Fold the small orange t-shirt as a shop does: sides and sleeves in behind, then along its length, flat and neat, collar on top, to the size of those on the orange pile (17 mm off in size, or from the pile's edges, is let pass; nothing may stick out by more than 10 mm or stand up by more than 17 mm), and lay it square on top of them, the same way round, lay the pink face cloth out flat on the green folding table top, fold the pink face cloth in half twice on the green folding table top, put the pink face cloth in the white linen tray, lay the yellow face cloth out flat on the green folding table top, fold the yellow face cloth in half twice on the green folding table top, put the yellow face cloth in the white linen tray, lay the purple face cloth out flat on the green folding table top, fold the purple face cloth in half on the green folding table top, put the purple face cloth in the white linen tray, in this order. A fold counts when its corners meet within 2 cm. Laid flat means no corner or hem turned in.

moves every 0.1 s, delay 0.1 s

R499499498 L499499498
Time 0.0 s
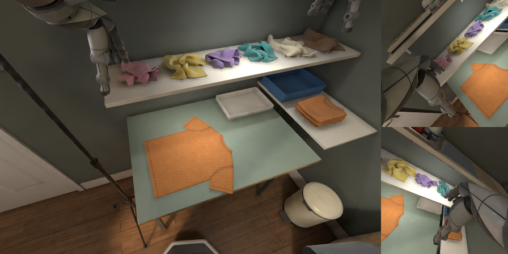C550 R585535367500600500494500600104t509490633i525612635m507613635r489613631e638530290 L458550331500600500506500400104t509510633i525388635m506387635r489387631e374516298

L499500498
L502504498498500498500
L505509496496501496500
L509515493493501493500
L513521490489501490500e497516504
L518525487486501486500e496521504
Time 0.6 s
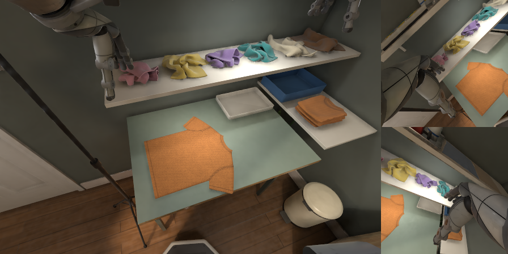C550 R585535367500600500494500600104t509490633i525612635m507613635r489613631e638530290 L460553330504600496505495400104t509510633i525388635m506387635r489387631e374519300

L522527484483500483500e496527505
L525529480479498481500e496532506
L528527477475496477500e495538504
L533522475472492473500e494543502
L538514475467487469500e495546500
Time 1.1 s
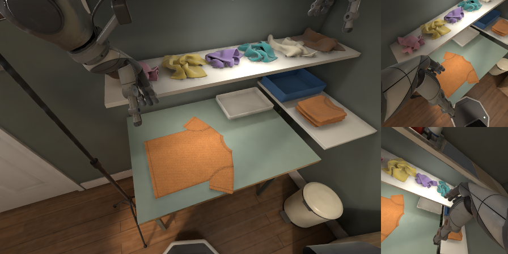C550 R585535367500600500494500600104t509490633i525612635m507613635r489613631e638530290 L475568319537584461499458409104t509510633i525388635m506387635r489387631e372533302

L541502478463481467500e496547499
L541489486460476466500e496546496
L537478497456472466500e497544494
L530472509451469467500e498544492
L520472521446468468500e497545489
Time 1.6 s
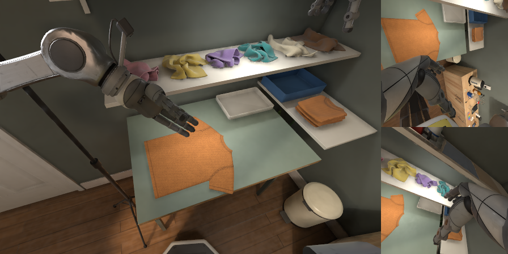C550 R585534367500600500494500600104t509490633i525612635m507613635r489613631e638530290 L499564310587510451485412455104t509510633i525388635m506387635r489387631e370556302

L509477534441468468500e499546487
L497487544438469468500e500547484
L487499551436470469500e500546482
L478512554435470469500
L471526552434471468500
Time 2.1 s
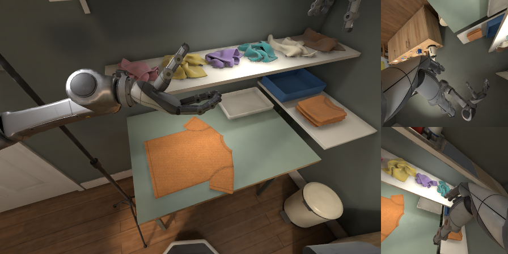C550 R585535367500600500494500600104t509490633i525612635m507613635r489613631e638530290 L503552334577448537437430532104t509510633i525388635m506387635r489387631e370578295

L466541547435472466500e505541479
L463554539438472466500e506539479
L461564528441471467500e506536478
L462572516444470468500e506533478
L463576504448469469500e506529478
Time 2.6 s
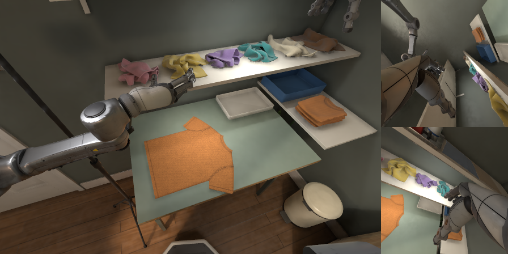C550 R585535367500600500494500600104t509490633i525612635m507613635r489613631e638530290 L483578361519510598404525516104t509510633i525388635m506387635r489387631e371597284

L465576493453468472500e506527479
L467573483457468475500e507524479
L471569475461468478500e507521480
L474563470465469482500e507519482
L478555467469471486500e507517484
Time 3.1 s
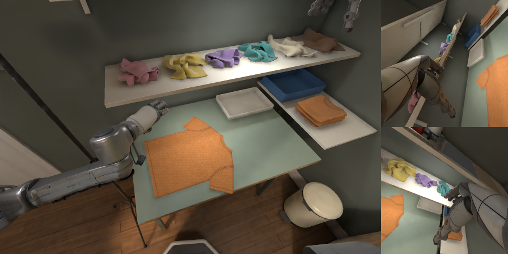C550 R585535367500600500494500600104t509490633i525612635m507613635r489613631e638530290 L463622356496581558442546432104t509510633i525388635m506387635r489387631e374611271

L481547465474473489500e506514486
L483540466478476492500e506511488
L486533469481479495500e505510490
L489524473485483497500e505508493
L491518478489487498500e504506494
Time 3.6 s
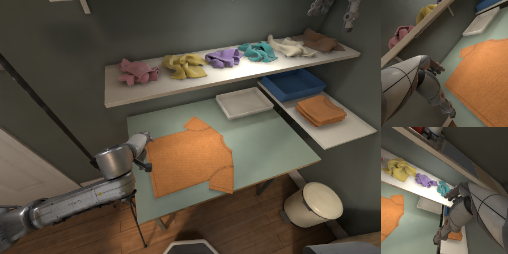C550 R585535367500600500494500600104t509490633i525612635m507613635r489613631e638530290 L454648337499599513490513401104t509510633i525388635m506387635r489387631e376619262

L494512484492490499500e503504497
L496507490495494500500
L498502496498498500500
hold
hold
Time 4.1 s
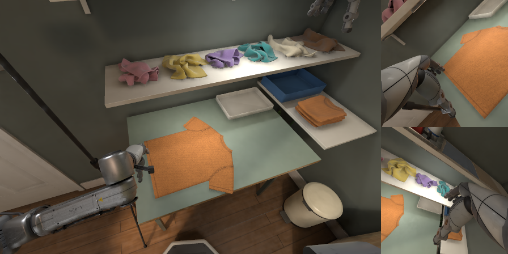C550 R585535367500600500494500600104t509490633i525612635m507613635r489613631e638530290 L451654329500600500506500400104t509510633i525388635m506387635r489387631e377621259

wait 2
L499499498
hold
L499499498
hold
L499499499
hold
R498500499
R494502499500500502500
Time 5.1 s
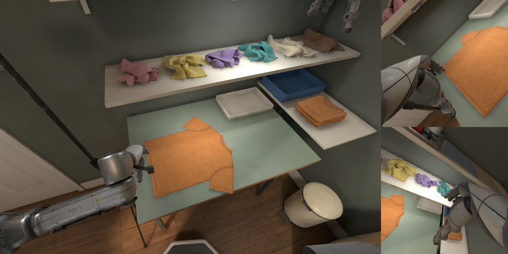C550 R585535367500600500494500600104t509490633i525612635m507613635r489613631e638530290 L451654329500600500506500400104t509510633i525388635m506387635r489387631e377621259

R489504499499501506500
R484507499498502509500
R479511499497503511500
R475513498495503514500e498510506
R470514497494504518500e499512505
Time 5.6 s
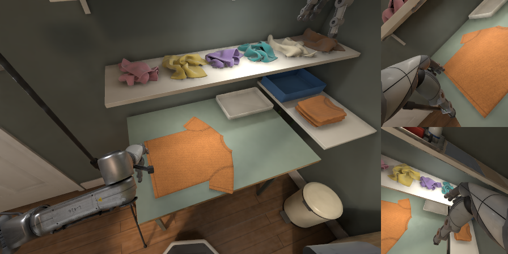C550 R578538368488599497497502600104t509490633i525612635m507613635r489613631e637533292 L451654329500600500506500400104t509510633i525388635m506387635r489387631e377621259

R466516496492506522500e498516507
R462516494489507524500e498521508
R460515493486509527500e497521508
R458514491483511530500e497524507
R458512489479512532500e497528506
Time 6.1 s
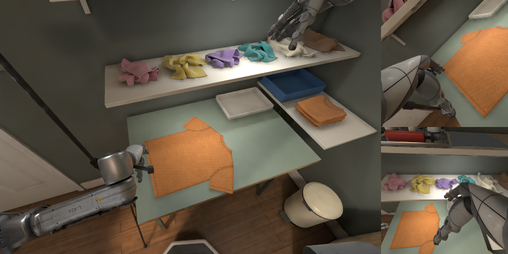C550 R557546365448584484504521598104t509490633i525612635m506613635r489613631e637542295 L451654329500600500506500400104t509510633i525388635m506387635r489387631e377621259

R460509489474513533500e497529505
R463506489469515535500
R466503490465516536500
R471501493459517536500
R478500496454517536500
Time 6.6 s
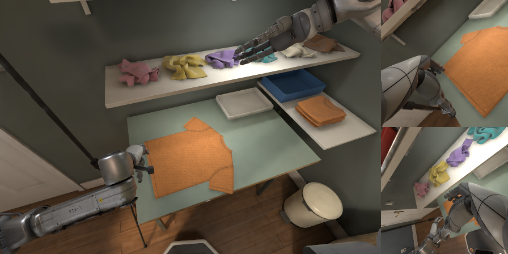C550 R534549360406524476499569572104t509490633i525612635m506613635r489613631e636559296 L451654329500600500506500400104t509510633i525388635m506387635r489387631e377621259

R485502500449517536500
R492504504444516536500
R498509509440515536500
R504515513437513536500
R508524516433512537500
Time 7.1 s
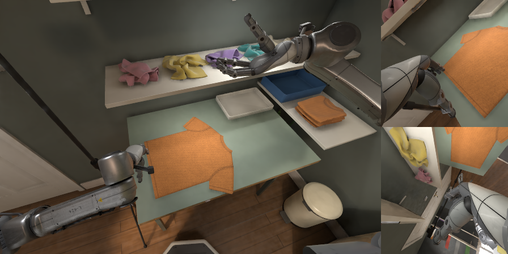C550 R527548362410458516458591500104t509490633i525612635m506613635r489613631e634580291 L451654329500600500506500400104t509510633i525388635m506387635r489387631e377621259

R510534517431511538500
R510544518430511538500e489546477
R507556517430512539500
R502564514434515536500
R497566508443517529500
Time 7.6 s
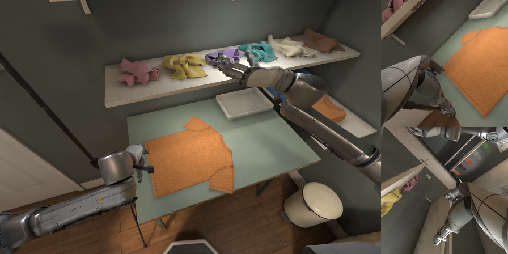C550 R534566376451480585414494449104t509490633i525612635m506613635r489613631e630602280 L451654329500600500506500400104t509510633i525388635m506387635r489387631e377621259

R493564501452518522500
R491560495459519516500e483525489
R490556489464519512500e484521493
R491554483467519509500e485518494
R493551478470518507500e486516495
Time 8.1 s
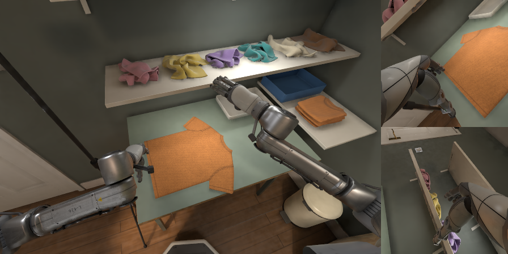C550 R532607377476554581430433524104t509490633i525612635m506613635r489613631e622616272 L451654329500600500506500400104t509510633i525388635m506387635r489387631e377621259

R494547473471518506500e486514495
R495543470473518506500e486513496
R496538467475517504500e487512496
R497535466477516503500e488511497
R498530465479515502500e488510497
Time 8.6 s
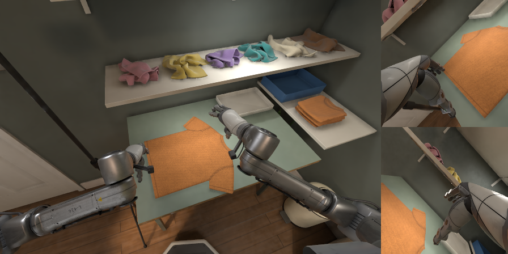C550 R530634362489587548455453576104t509490633i525612635m506613635r489613631e614625267 L451654329500600500506500400104t509510633i525388635m506387635r489387631e377621259

R499526465481514500500e488509498
R499522466483513499500e489508499
R501518469485512499500e490507499
R501514471487510499500e491506499
R501511474489509498500e492505500
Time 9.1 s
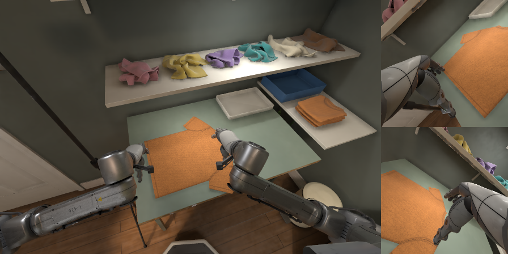C550 R529648343495598518479481596104t509490633i525612635m506613635r489613631e609630264 L451654329500600500506500400104t509510633i525388635m506387635r489387631e377621260

R502509478490508498500e492504500
R501506481492506498500e493504500
R501504485494504498500e495503501
R501503490496503499500e497502502
R501501494498502499500
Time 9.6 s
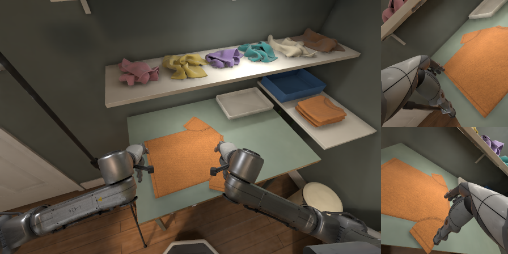C550 R530654331499600502492498600104t509490633i525612635m506613635r489613631e605633263 L451654329500600500506500400104t509510633i525388635m506387635r489387631e377621260

hold
hold
hold
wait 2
R500499498
hold
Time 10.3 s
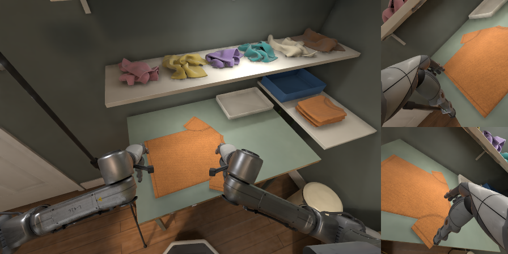C550 R530654329500600500494500600104t509490633i525612635m506613635r489613631e605633263 L451654329500600500506500400104t509510633i525388635m506387635r489387631e377621260

hold
hold
B500497503
B501486513
R502499499 B503471528
B504458541
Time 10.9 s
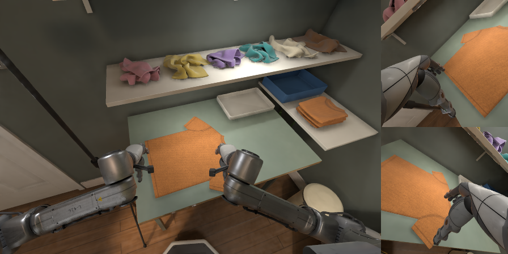C550 R531654329501600500494500600104t509490633i525612635m506613635r489613631e607633263 L452654329501600500506500400104t509510633i525388635m506387635r489387631e379621260

B505450550
B506446553
B506449550
B505457543
B503469531
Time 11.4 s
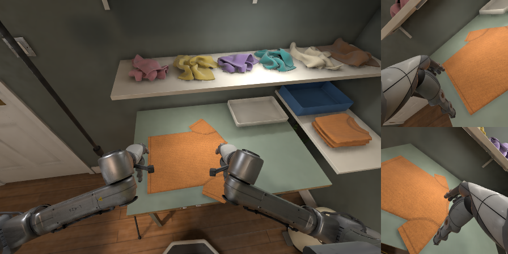C550 R530654329500600500494500600104t509490633i525612635m506613635r489613631e606633265 L451653330500600500506500400104t509510633i525388635m506387635r489387631e378621258

B502484516
R496498498
hold
hold
hold
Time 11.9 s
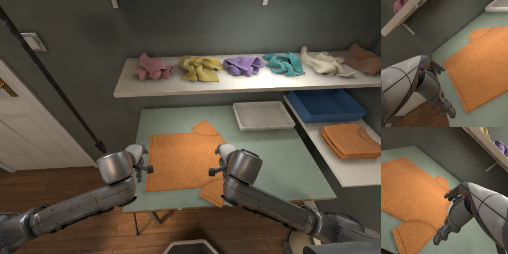C550 R530654329500600500494500600104t509490633i525612635m506613635r489613631e604633263 L451654329500600500506500400104t509510633i525388635m506387635r489387631e377621259

hold
hold
hold
hold
R497504493500505500500t500502501i500498501m500497500r500498500 L500504497t500498501i500502501m500502500r500502500
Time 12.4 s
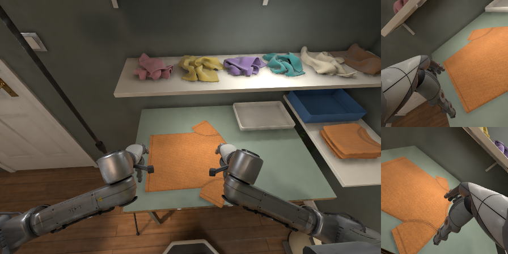C550 R530654329500600500494500600104t509490633i525612635m506613635r489613631e604633263 L451654329500600500506500400104t509510633i525388635m506387635r489387631e377621260

R495510486500510500500t501506501i500494501m500494500r500494500 L501510495t501494501i500506501m500506500r500506500
R493515480500514500500t501509500i500491500m500491500r500491500 L500515493500499500500t501491500i500509500m500509500r500509500
R491520477500517500500t502510500i500492499m500490500r500490500 L500520492t502490500i500508499m500510500r500510500
R491523478500516499500t502509500m500490500r500490500 L501523492t502491500m500511500r500510500
R492524480500514499500t502509500i500495499m500490500r500490500e480511479 L501524493500499500500t502490500i500505499m500511500r500510500
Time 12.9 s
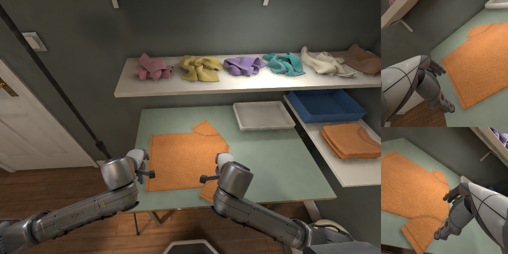C550 R528660322499600500515500599086t510500634i525601636m506603635r489604631e596639254 L451660327500600500507500400086t510500634i525399636m506397635r489396631e378623255

R494524483500512500500t502510500i500493500m500489500r500489500e485508482 L501524495t502490500i500507500m500511500r500511500
R495525487500510500500t502511500i500490500m500489500r500489500e488506484 L501524496t502489500i500510500m500510500r500511500
R497526490500507500500t502511500i500490500m500489500r500489500 L501525497t502490500i500510500m500510500r500511500
R498526493500504500500t501504500i500489500m500495500r500495500 L500526498t501496500i500511500m500505500r500505500e503503493
R500527496t500502500i500495500m500496500r500496500 L500527498t500498500i500505500m500505500r500504500e503504494
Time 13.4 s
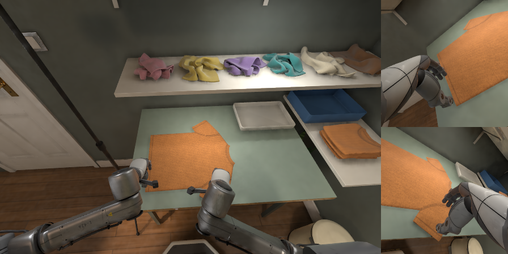C550 R524674314500600500535500594056t513516634i525589635m506586635r489586631e588644244 L451674325500600500507500400056t513484634i525411635m506414635r489414631e380626250

R500527499t500502500i500495500 L501526498t500498500i500505500e504505494
R501521499t500499500i501500500m500499500r500498500 L501521499t500501500i500501500m500501500r500502500e504504496
R501513499t500507499i500495499m500498499 L500513499t500492499i500505499m500502499
R501507499t500501500i500499500m500499500 L500506499t500499500i500501500m500501500
Rt500503500i500499500m500499500 Lt500498500i500501500
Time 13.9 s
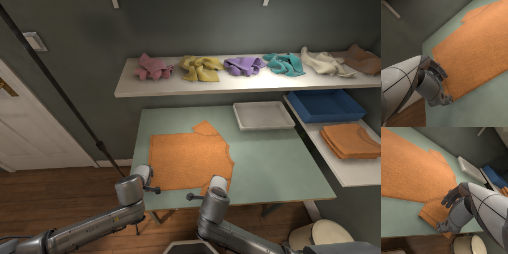C550 R524687313500600500536500593047t513519634i525582635m506582635r489582631e588644241 L451687325500600500507500400046t513481634i525418635m506419635r489418631e382628247

Rt500509499i499495500m500497500 Lt500501501i500499501m500499501
Rt500500501i500500501m500501500 Lm500499500
Ri500502500m500501500
R500499499
Rt500498500i500501500 L501499499
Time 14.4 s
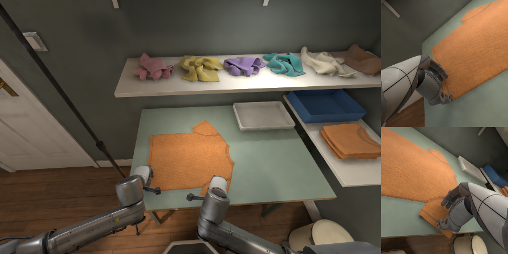C550 R524687313500600500536500593042t514522634i525580636m506581635r489582631e588644241 L451687325500600500507500400045t514479634i525419636m506418635r489418631e382628247

hold
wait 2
R500501499 L501501500501500500500
R500502499501500500500 L501502499
R501503499 L501503499501500500500
R501504499501500499500 L501504499502500500500
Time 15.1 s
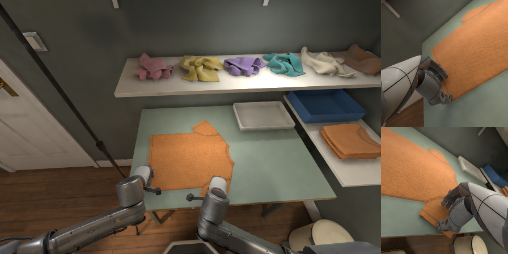C550 R524688313500600500536500593045t514520634i525581636m506581635r489582631e588644241 L452688325500600500508500400044t514479634i525419636m506418635r489418631e383629247

R500505499502500499500 L500505499
R500505499 L500505499502500500500
R501504499501500500500 L500503499
R501503499 L501502499
hold
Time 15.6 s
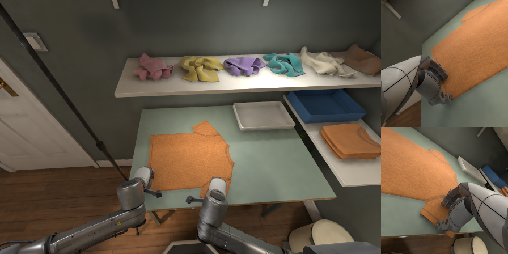C550 R524690313501600503536497593045t514520634i525581636m506581635r489582631e588644240 L452690325500600503508503400044t514479634i525419636m506418635r489418631e383630245

hold
R501503502t501503500i500496500m500497500r500496500 L500502501t501496500i500505500m500503500r500504500
R502503503t501505500i500494500m500495500r500495500 L500502503t501494500i500506500m500505500r500505500
R502503504i500494500r500495500 L500502504i500506500r500505500
R503502505t500501500i500494500m500495500r500495500 L500502505t500497499i500507499m500505500r500505500
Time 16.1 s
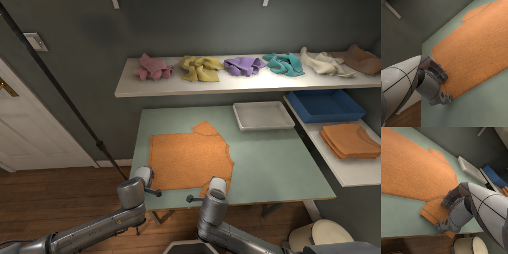C550 R524690314501600502536498593043t513519634i525578636m506579635r489579631e588644241 L452690326500600503507503400043t513481635i525422636m506421635r489421631e383630246

R503502505i500494500m500495501r500495500 L500502505i500507499m500505500r500505500
R503503505i500494500r500495500 L499502505i500506500m500505500r500505500
R503502504i500494500m500495500r500495500 L499501505t501497499i500504500m500504500r500505500
R503502504t501504500i500494500m500494500r500495500 L499501505t501497500i500505500m500504500r500505500
R503502504i500494500m500494500r500495500 L500501505i500505500m500504500r500505500
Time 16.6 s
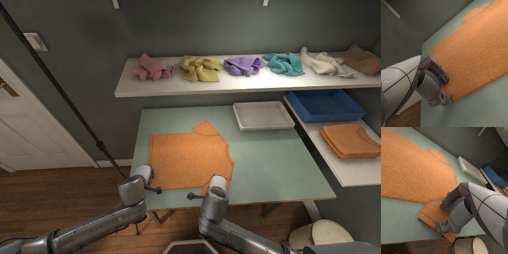C550 R525690316501600502536498593039t513515634i525569636m506571636r489572631e588644242 L452690328500600503508503400037t513483634i525431635m506428635r489428631e384630248

R503502504i500494500m500495500r500495500 L500500504m500504500r500505500
Ri500494500m500494500r500495500 Li500504501m500504501r500505500
Ri500494500m500494500r500495500 L500501501i500504501m500504501r500505500
Ri500493499m500494499r500495500 Li500505500m500504500r500505500
R501502500i500492499m500494500r500495500 Li500506500m500505500r500505500
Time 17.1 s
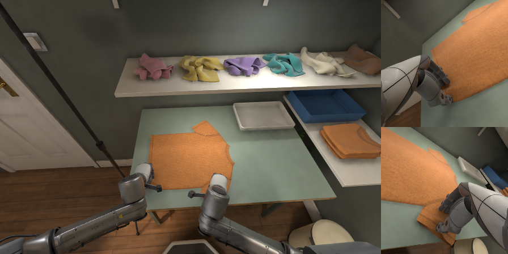C550 R525690318501600502536498593030t513514635i525560636m506562636r489563631e589644243 L451690330500600503508503400029t513483634i524439636m506436635r489437631e384630249

Ri500493499m500495500r500495500 Li500507499m500505500r500505500
Rm500495500r500495500 Li500508498m500505500r500505500
Rm500494499r500494500 Lm500505500r500505500
Rt503525496i498493497m500495497r500495500 Li500503499m500505500r500505500
Rt505541490i496486493m499491495 Lm500506500
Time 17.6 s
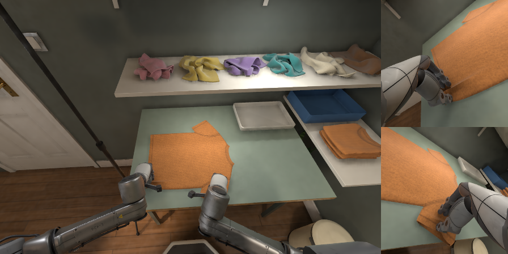C550 R525690318501600502536498593021t513515635i524550634m506554636r489555632e589644243 L451690330500600504508503400020t513482634i525448635m506443636r489445632e384630248

Rt506550482i494482490m499489494 Lt501492500i500498501m500501500
Rt504538484m499490496 Lt502477496i498507497m500504497
Rt504536484 Lt504462489i495516492m499509494
Rt504537483 Lt505456482i493521488m499514493
Rt504537483m499493496 Lt504463483
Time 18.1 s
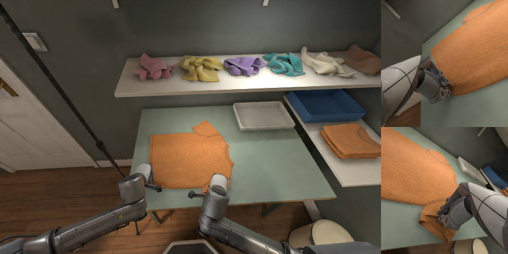C550 R526690317501600502536497593000t516534633i524546633m506546632r489552632e589644243 L451690330500600503508503400002t516468633i524453633m506447634r489448632e384630248

Rt505538483 Lt504464483i493519489m500511495
Rt505537483 Lt504463483
Rt505537483 Lt504463483
Rt505537482 Lt504463483
Rt504537482 Lt504463482
R501500500t504537482 Lt504463482
R501499500t504537482 L500499499t504463482
Rt504537482 Lt504463482
Rt504537482 L500499500t504463482
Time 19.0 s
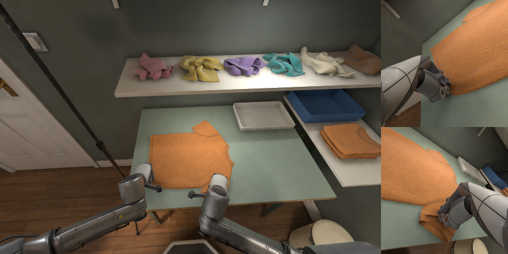C550 R526690318501600503536497593000t516536633i524547633m506547633r489552632e589644243 L451690330500600503508503400000t516463633i525450634m505450634r489448632e384630248

Rt504537482e501500503 Lt504463482
R500499499t504537482 L500499499t504463482
Rt504537482 Lt504463482
Rt504537482 Lt504463482
Rt504537482 Lt504463482
Rt504536482 Lt504463482
Rt504536482 Lt504463482
Rt504536482 Lt504463482
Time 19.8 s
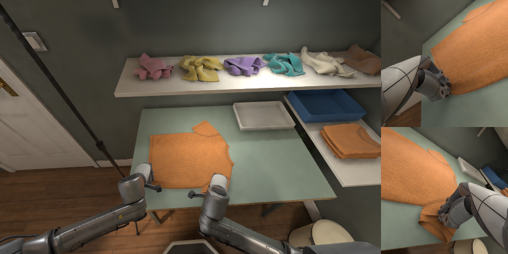C550 R526690317501600503536497593000t516537633i524548633m506547633r489552632e589643243 L451690329500600503508503400000t516463633i525450634m505450634r489448632e384630248

Rt504536482 Lt504463482
Rt504536482 Lt504463482
Rt504536482 Lt504463482
R501498499t504536482 Lt504463482
R500495500500499500500t504536482 L500497499t504463482e498498504
R500490500500498500500t504536482 L500493500t504463482e498497506
R499485501499496500500t504536482 L500490500499500500500t504464482
R499482502498495501500t504536482 L501489500498500500500t504464482
R499481503498495501500t504536482 L501489501497500500500t504464482
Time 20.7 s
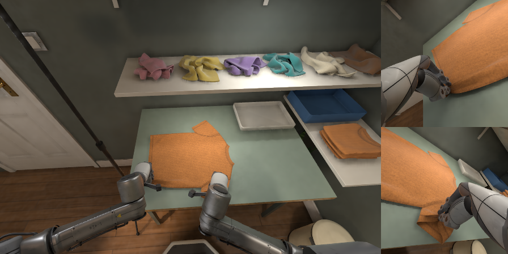C550 R526687318501600502534497594000t516537633i524548633m506547633r489552632e590643244 L451688330500600503508503400000t517463633i525450634m505450634r489448632e383628249

R500481504497494501500t504536482e506496513 L500490501497500500500t504464482
R499482505497494501500t504536482e506496516 L500490502497500500500t504464482
R499482507497494501500t504536482e503497517 L500490503496500500500t504464482
R499483509496494501500t504536482e501497518 L500491503495500500500t504464482
R499483510495494501500t504536482e500496520 L500491503495500500500t504464482
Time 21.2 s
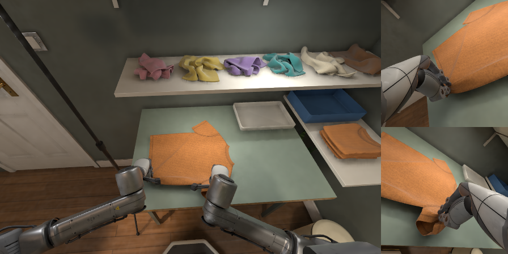C550 R525676321499600497523503597000t516537633i524548633m506547633r489552632e593641251 L451682331501600497508497400000t517463633i525450634m505450634r489448632e382627253

R499483511495495501500t504536482e499496521 L500491504495501500500t504464482
R499484512495494500500t504536482 L500492505495501500500t504464482
R499485512495494500500t504536482 L500493505495501500500t504464482
R499488512495495501500t504536482 L500494503495501500500t504464482
R499491509496497501500t504536482 L500495503496500500500t504464482
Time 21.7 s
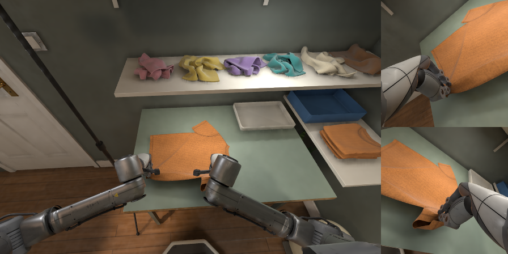C550 R524668327499599487512513598000t516537633i524548634m506547633r489552632e593639261 L451678333501599487506487401000t517463633i525450634m505450634r489448632e381624260

R499492506497498501500t504536482 L500496502497500500500t504464482
R500495502t504536482 Lt504464482
Rt504536482 L500498500t504464482
Rt504536482 Lt504464482
Rt504536482 Lt504464482
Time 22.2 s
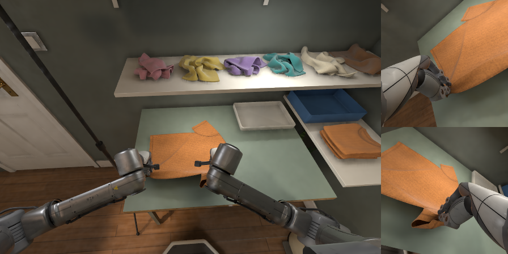C550 R523665329498598482508518598000t517537633i524548634m506547633r489552632e592638266 L451677334501598482506482402000t517463633i525450634m505450634r489448632e382623263

R500500500t504536482 Lt504464482
Rt504536482 Lt504464482
R500500498t504536482 L501500498t504464482
R501502494t504536482 L501501495t504464482
R502504490t504536482 L501502491t504464482
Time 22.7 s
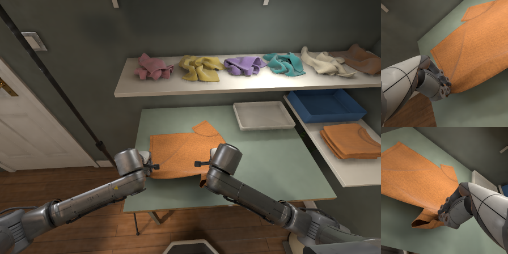C550 R523665329498598482508518598000t517537633i524548634m506547633r489552632e592638266 L451677333501598483506482402000t517463633i525450634m505450634r489448632e382623263

R502506486499501500500t504536482 L501503488t504464482
R502508483t504536482 L501504487t504464482
R502508483499501500500t504536482 L501504486t504464482
R502508483499501500500t504536482 L501503486t504464482
R502508483499501500500t504536482e504500489 L501504486t504464482e497500492
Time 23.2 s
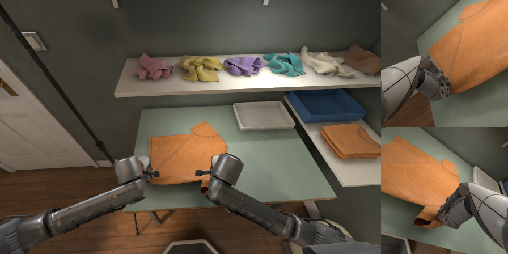C550 R524669322498598481509519598000t517537633i524548634m506547633r489552632e593640259 L451679327501598483506483402000t517463633i525450634m505450634r489448632e381625258

R502507483499501500500t504536482 L501503486t504464482
R502507483499501500500t504536482 L501503486t504464482
R502506483498501500500t504536482 L501503486t504464482
R502506482t504536482 L501502486t504464482
R501506482499501500500t504536482 L501502485499500500500t504464482
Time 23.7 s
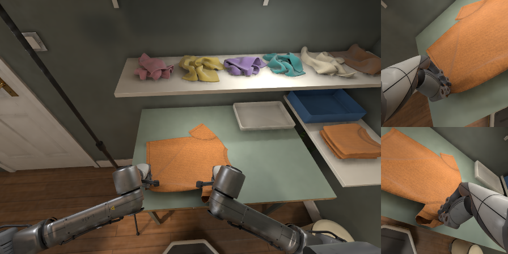C550 R525673313498598479511522597000t517538633i524548634m506547633r489552632e595640252 L452682320501599483506483402000t517463633i525450634m505450634r489448632e380625253

R502506482499501500500t504536482 L501503485t504464482
R502505482498501500500t504536482 L501502486499500500500t504464482
R502505482498501500500t504536482e504499489 L502502486t504464482
R502505483498501501500t504536482 L502502487499500500500t504464482
R502504484t504536482 L501501488498500500500t504464482
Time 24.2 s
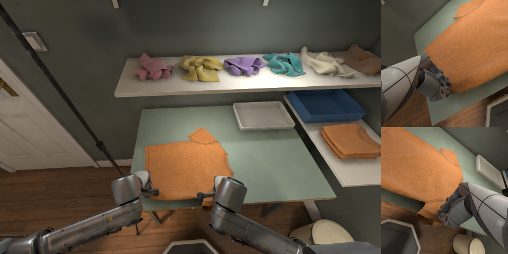C550 R526676304497597476513524596000t517538633i524548634m506547633r489552632e596641244 L452683313501598481506481402000t517463633i525450634m505450634r489448632e380626248

R502503487499501500500t504535482 L501501489t504464482
R501502490t504535482 L500501491t504464482
R501501493t504536482 L500500494t504464482e497498499
R501501496t504536482 Lt504464482
Rt504536482 Lt504464482
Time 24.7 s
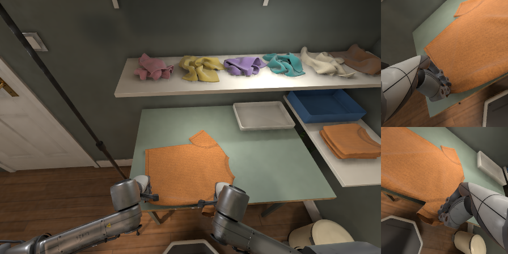C550 R526678298496597475514525596000t517538633i524548634m506547633r489552632e597640239 L453684308501598480506480402000t517463633i525450634m505450634r489448632e379627245

Rt504535482 Lt504464482
R500499499t504535482 Lt504464482
Rt504535482 Lt504464482
Rt504536482 Lt504464482
Rt504536482 Lt504464482
R501498500499500500500t504535482 L500499499499500499500t504464482
R500495503497499500500t504535482 L500498500497500499500t504464482
